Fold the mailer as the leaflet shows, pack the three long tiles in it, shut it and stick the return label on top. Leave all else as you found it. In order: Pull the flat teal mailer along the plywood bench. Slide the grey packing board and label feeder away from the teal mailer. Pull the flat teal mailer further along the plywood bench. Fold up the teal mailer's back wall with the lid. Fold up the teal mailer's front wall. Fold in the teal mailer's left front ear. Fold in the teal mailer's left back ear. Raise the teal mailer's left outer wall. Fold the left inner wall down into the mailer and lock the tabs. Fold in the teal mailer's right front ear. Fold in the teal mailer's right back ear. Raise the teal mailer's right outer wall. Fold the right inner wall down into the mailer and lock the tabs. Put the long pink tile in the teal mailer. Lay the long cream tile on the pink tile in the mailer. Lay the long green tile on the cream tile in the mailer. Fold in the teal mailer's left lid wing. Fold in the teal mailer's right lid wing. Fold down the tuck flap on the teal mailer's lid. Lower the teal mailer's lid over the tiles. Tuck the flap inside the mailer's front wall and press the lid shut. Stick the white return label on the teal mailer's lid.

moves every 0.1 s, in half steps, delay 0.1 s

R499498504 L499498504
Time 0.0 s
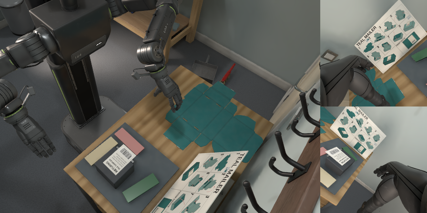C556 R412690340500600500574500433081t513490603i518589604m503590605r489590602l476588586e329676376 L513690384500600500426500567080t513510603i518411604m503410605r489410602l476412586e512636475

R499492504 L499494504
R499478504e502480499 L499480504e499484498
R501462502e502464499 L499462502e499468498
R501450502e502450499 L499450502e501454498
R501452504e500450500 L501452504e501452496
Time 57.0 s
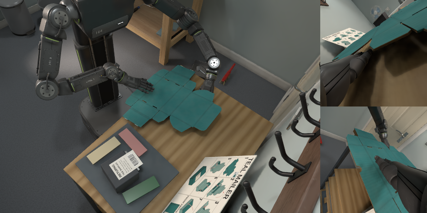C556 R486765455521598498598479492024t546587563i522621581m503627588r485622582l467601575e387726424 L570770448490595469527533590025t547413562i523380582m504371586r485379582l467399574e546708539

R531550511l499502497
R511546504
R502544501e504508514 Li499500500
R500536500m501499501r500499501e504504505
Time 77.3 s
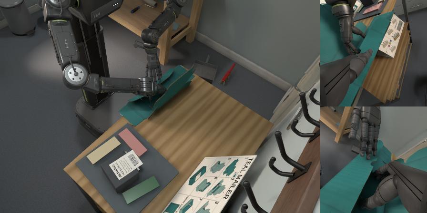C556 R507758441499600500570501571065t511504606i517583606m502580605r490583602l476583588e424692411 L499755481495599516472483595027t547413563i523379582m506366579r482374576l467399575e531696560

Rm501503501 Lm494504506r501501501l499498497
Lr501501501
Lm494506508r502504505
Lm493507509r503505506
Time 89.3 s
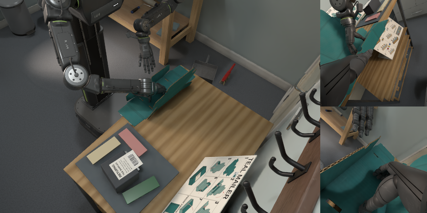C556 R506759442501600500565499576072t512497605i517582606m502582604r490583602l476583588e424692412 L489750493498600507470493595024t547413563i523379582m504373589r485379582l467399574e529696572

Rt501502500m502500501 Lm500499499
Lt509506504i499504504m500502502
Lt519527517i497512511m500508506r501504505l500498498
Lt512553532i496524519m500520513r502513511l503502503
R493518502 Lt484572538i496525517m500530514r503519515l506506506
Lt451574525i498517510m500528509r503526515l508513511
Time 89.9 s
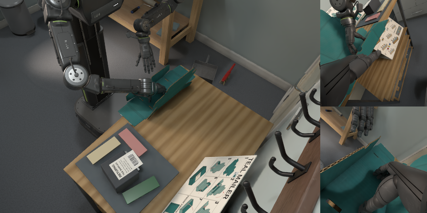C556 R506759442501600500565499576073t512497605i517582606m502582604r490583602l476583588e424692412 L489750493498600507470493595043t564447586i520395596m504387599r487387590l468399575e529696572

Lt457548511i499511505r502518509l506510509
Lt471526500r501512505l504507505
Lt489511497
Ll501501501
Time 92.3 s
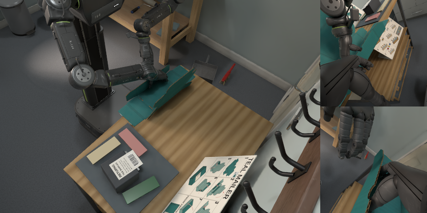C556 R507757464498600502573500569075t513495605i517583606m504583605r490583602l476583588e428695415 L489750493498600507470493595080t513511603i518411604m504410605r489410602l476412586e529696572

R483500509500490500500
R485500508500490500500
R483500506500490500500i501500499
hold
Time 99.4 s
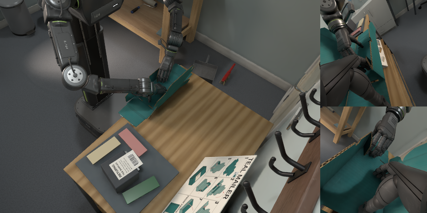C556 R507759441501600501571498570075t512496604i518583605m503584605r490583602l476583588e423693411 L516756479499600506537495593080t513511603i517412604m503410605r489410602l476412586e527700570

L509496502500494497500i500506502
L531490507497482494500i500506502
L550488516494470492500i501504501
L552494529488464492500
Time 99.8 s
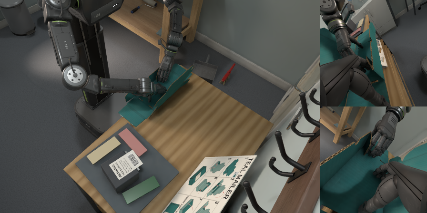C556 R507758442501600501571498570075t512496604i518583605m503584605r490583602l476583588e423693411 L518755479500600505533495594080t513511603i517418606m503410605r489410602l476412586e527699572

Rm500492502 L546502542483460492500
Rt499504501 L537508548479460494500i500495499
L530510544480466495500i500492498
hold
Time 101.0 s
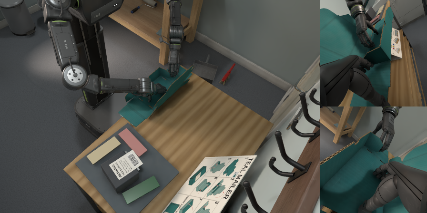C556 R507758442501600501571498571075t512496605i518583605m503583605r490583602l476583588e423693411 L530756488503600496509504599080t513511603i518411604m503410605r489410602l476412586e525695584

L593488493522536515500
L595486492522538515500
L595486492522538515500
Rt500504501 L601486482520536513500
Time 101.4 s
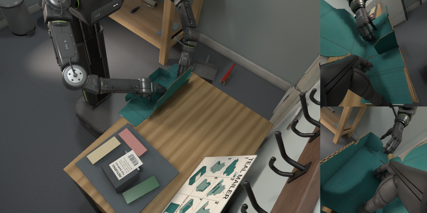C556 R507759442501600501571498571075t512496604i518583605m504583605r490583602l476583588e423693411 L545755487496600508528493596080t513511603i518411604m503410605r489410602l476412586e532692573

L608488469517534511500
L611492447512524508500
Rm499492501 L601498432
L556504424
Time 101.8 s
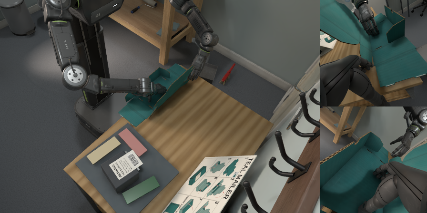C556 R507759442501600501571498571075t512495604i518583605m504583605r490583602l476583588e423693411 L562753481492598516543489590080t513511603i518411604m503410605r489410602l476412586e535691552

L504508428
L462508462
L436506501
L425504534
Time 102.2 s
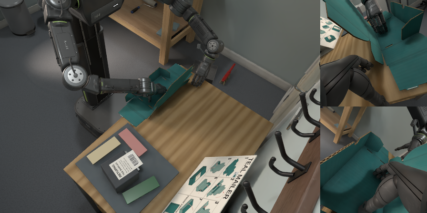C556 R507759442501600501571498571075t512495604i518583605m503583605r490583602l476583588e423693411 L560754474492598517543488589080t513511603i518411604m503410605r489410602l476412586e534691544

L418502547497500500500
L409498536493502502500e494510589
L404496518487506502500e492510574
L400494500485506502500e489510556
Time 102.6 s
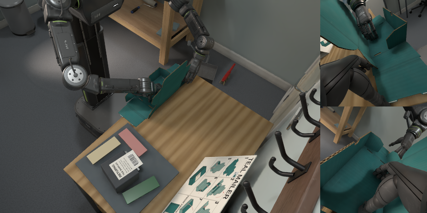C556 R507759442501600501571498571075t512495604i518583605m503583605r490583602l476583588e423693411 L547754480493599514544490589080t513511603i517412604m503410605r489410602l476412586e533693559

Rm500493502 L399494489485506502500
Rt501505501 L402498480486504501500i501498499
L408504470490500499500
L429510453493496496500i500499500
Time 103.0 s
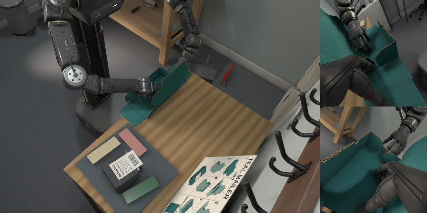C556 R507759442501600501571498571075t512496604i518583605m503583605r490583602l476583588e423693411 L532754477494600507546497589080t513511603i517413605m503411605r489410602l476412586e531696564

L452514437494494495500m501499500
L478516436495494493500
L494514445495494493500
Rm500492502 L501510463
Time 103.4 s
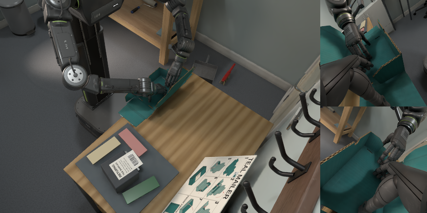C556 R507759442501600501571498571075t512496604i518583605m503583605r490583602l476583588e423693411 L527756468496600504543498590080t513511603i518411604m504410605r489410602l477413586e530699558

hold
Rt501504501
L499498501500500500500l500499499
L492478520501502501500
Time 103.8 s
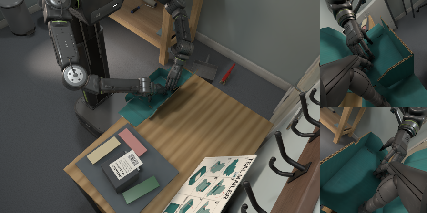C556 R507759442501600501571498571075t512496605i518583605m504583605r490583602l476583588e423693411 L527757466498600503542498591080t513511603i518411604m504410605r489410602l477412586e529699556

L486456539502504504500
L491432551503506506500l499497499
Rm499492502 L498418552503506506500
L512410549503506506500
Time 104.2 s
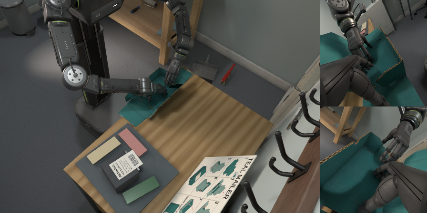C556 R507758442501600501571498571075t512496605i518583605m503583605r490583602l476583588e423693411 L526749472496600504544498590080t513511603i518411604m504410605r489410602l477412586e531696563

L522412544503506506500l499500500
L520436532
L513462518
L505484507503502503500
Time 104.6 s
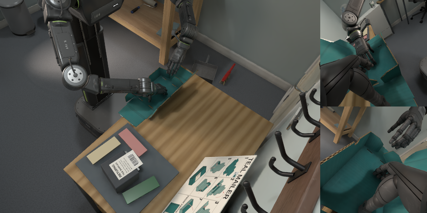C556 R507758442501600501571498571075t512496605i518583605m503583605r490583602l476583588e423693411 L528737478494600505546498589080t513511603i518411604m504410605r489410602l476412585e534690568

hold
hold
hold
L509502505493488499500
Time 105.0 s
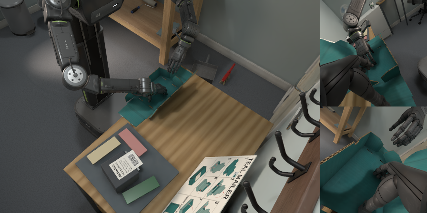C556 R507758442501600501571498571075t512496605i518583605m503583605r490583602l476583588e423693411 L529737478493600506547498588080t513511603i518411604m504410605r489410602l476412586e534690568

L518504513483476498500
L522506520479466497500
Rt502503500 L519508526474460495500
L510514531473460497500
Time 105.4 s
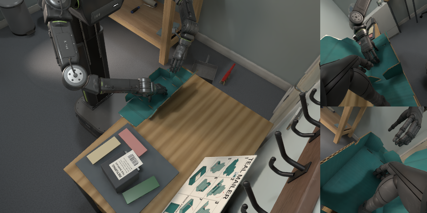C556 R507758442501600501571498571075t512496605i518583605m503583605r490583602l476583588e423693411 L531737481494600496533506594080t513511603i518411604m504410605r489410602l476412586e532690576

L496520537473460497500e472486583
L475532548472462498500
L454544556469462498500
L437552562469464498500
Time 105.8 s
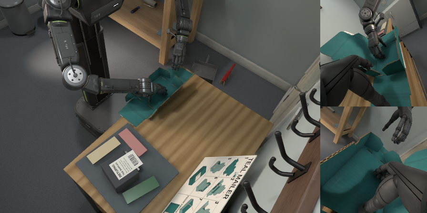C556 R507759442501600501570498571075t513495604i518583605m503583605r490583602l476583588e423693411 L530742487499598480512520597080t513511603i518411604m504410605r489410602l476412586e527688589

L426556565467464500500
L421556565467466500500
Rt502504501 L419556567467466500500
L422562567467466500500
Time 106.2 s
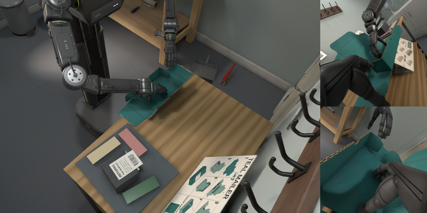C556 R507759442501600502570498571075t513495604i518583605m503583605r490583602l476583588e423693411 L519750496504593463494537593080t513511603i518411604m504410605r489410602l476412586e512693603

L429570568467466497500
L446586556466470496500
L461602540463478493500
Rt502504501 L475614518460484490500
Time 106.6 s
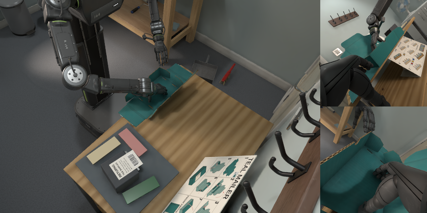C556 R507758442501600501571498571075t512496604i518583605m503583605r490583602l476583588e423693411 L510761504512584447481554582080t513511603i518411604m504410605r489410602l476412586e485703610

Rm500492501 L491616498459490489500
L523596472463496490500
L552566453470500491500
L565516451480502495500
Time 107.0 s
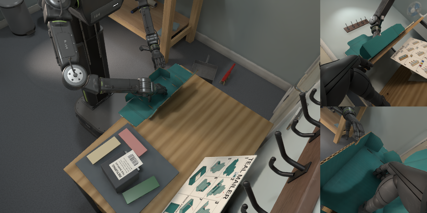C556 R507759442501600501571498571075t512496604i518583605m503583605r490583602l476583588e423693411 L512777502519570431481571568080t513511603i518411604m504410605r489410602l476412586e480714599

L559474462
L555444485499504499500
L551432506503508500500i500501500m500501500
Rm500492502 L553428516506512500500
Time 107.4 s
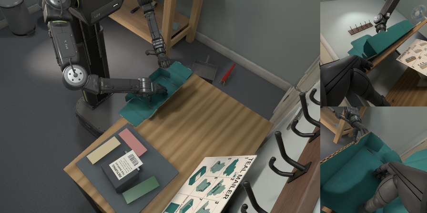C556 R507759442501600501571498571075t513496604i518583605m503583605r490583602l476583588e423693411 L521772498518567428484574565080t513511603i518411604m505412606r489410602l476412586e487714597

L553428516508516500500t500497501i500503501m499501500r500503500l501502501
L541426500510522498500t500493502i500505502m499501500
L526426481511528494500t500483504i500512503m499504500r500505500l500503502
L511430464511530491500t501467502i500520502m500509500
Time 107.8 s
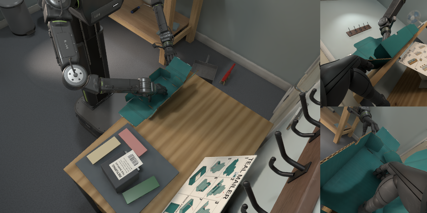C556 R507759442501600501571498571075t513496604i518583605m503583605r490583602l476583588e423693411 L528760499511571430491571570075t513504605i517417606m504415606r489414602l477414587e500704602

L501438455508532488500t501463500i500521501m500510500r500504500l500504502
L494448448504530487500t502461493i500521498m500511499r500503500
R493518499 L489458444501530487500t502473489i500515497m500512498r500505500l500504502
L488466442497528489500t499520499i500494498m500508499r500514500l500510503
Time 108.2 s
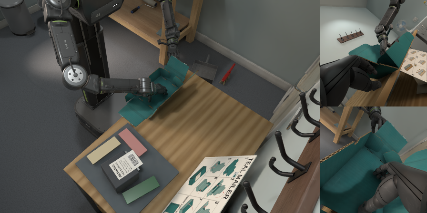C556 R507759442501600501571498571075t513496604i518583605m503583605r490583602l476583588e423693411 L527752491505572431508569572010t514460602i517443606m503430605r489418602l477418589e511698599

Rt501505502 L491472445494526489500t498520503i500498500m500516500r500520500l501521503
L497472453490524491500t498524504i500493500m500508500r500513500l500513502
L503470462486522492500m500503500r500506500l500504500
L506470467481520496500t500511500i500489500m500490500r500495500l500494500
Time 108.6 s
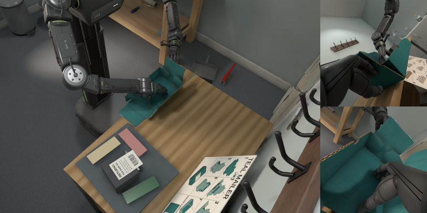C556 R507759442501600501571498571074t513496605i518583605m503583605r490583602l476583588e423693411 L526747484499569427521571567030t512483605i517439605m504441605r489435602l477434592e517698593

L507472469480518501500t500502500i500494501m500495501r500501500l500499500
Rt501504500 L506476467478516504500t500506500i501489500m500492500r500496500l500497500
L504480466476516505500t500502500i501493500m500498500r500499500l500500499
L502486456476518505500t500504500i501491500m500496500r500496500l500497500
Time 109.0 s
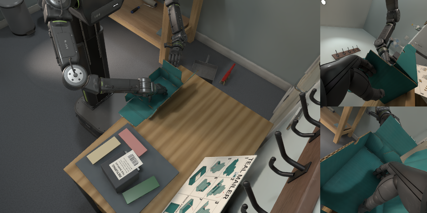C556 R507758442501600501571498571075t513496605i518583605m503583605r490583602l476583588e423693411 L527743479491560420526579556045t512489605i518431605m503432605r489432603l477430592e519700587

Rt501504500 L502492448480522504500i500494500l500498500
Rt501504500 L503500438494524495500t500502500i500494500m500498500l500498500
Rm501492502 L502506436509522484500t500502500i500495499m500498500r500498500l500498500
L502512445523514472500
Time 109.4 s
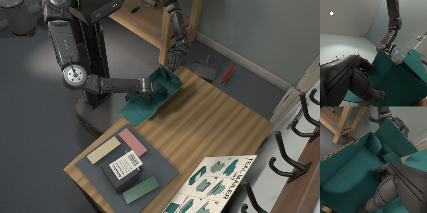C556 R507759441501600501571498571075t513496604i518583605m503583605r490583602l476583588e423693411 L528742471482555418533582547051t512491605i518425605m503430605r489430603l477428592e522703577

L501512457530504468500i500498500
Rt500504501 L502510474524498474500i500501500
Rm500492502 L501506487i500503501
Li500505501
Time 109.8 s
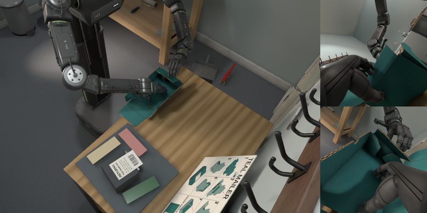C556 R507759441501600501571498571075t513496604i518583605m503583605r490583602l476583588e423693411 L528744466489566426544570556054t512492605i518422605m503429605r489429603l477426592e527699573

Li500506501
Li500507500
Li500508500
R494516500t500503501 Li500509500
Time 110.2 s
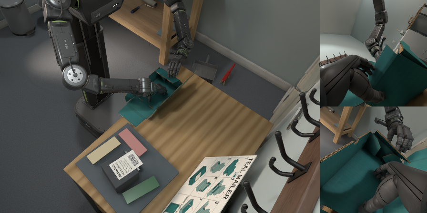C556 R507758441501600501571498571075t513496604i518583605m503584605r490583602l476583588e423693411 L528744466490567427545569557053t512492605i518424605m503429605r489429603l477426592e527699573

R494506500 Li500509500
R493492499499502504500 Li500509500
R483462498503514500500m501491501e476476478 Li500509500
R473434500507526495500t500503500i500497500m501494500r500497500 Li500509500
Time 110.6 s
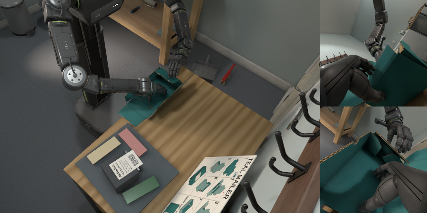C556 R507758441500600501572499569070t513498605i518583605m504578607r490583602l476583588e422692410 L528744465490567427545569557052t512492605i518427605m503429605r489429603l477426592e527699573

R469420510508538491500t500508501i499493501m500502499l500498501 L497500500i500509500
R467426521512542490500t501524499i499484501m500499499r500495500l500496502
R473440529514544488500t500500499i500497500m499500499l500498501 Li500508500
R476450535514544488500t500505499i500496500m500496499r500495500l501495502
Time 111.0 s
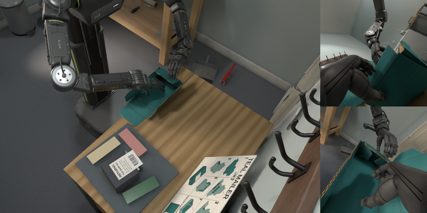C556 R502746443506600506585492553048t513513605i517571606m504577606r490579602l476581590e412688406 L528744465490567427545569557051t512492605i517429605m503429605r489429603l477426592e527699574

R478460539514544488500t499491499i500503500m500498500
R479468540514546488500t500498500i500498500m500498500l500498501
R480476542514546485500t500501500i500499500r500496500l500497501
R482482543514546485500t501513499i500494500m500497500r500494500l500495501
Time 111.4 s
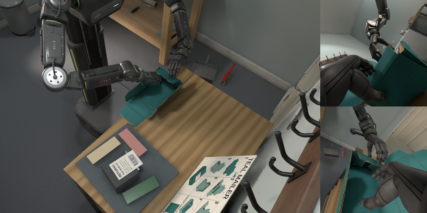C556 R499741449514598510594483530054t513507605i517572606m503575605r490575602l477576591e404692407 L528744465490567427545569557051t512492605i517429605m503429605r489429603l477426592e527699574

R482488543514546485500t500502500i500498500m500495500r500495500
R483494542514546485500t500503500i500498500m500497500r500494500l500495500 Li501507500
R483498542512546487500t501518496i500489498m500492499
R483504542512544487500t500503500i500496500m500496500r500496500
